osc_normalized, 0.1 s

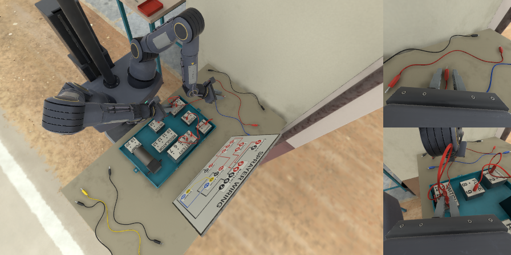R 325 109 72, 19 78 -60, 97 -24 0, 10. L 452 383 29, 45 70 -56, 84 -54 0, 26. Base. Camera 689 -186 946, -22 31 -93, 73 68 5

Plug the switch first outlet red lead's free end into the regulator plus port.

[0.002, -0.005, -0.015, 0.000, 0.000, 0.000, 1.00, 0.000, 0.000, 0.000, 0.000, 0.000, 0.000, 0.52, 0.000, 0.000, 0.000]
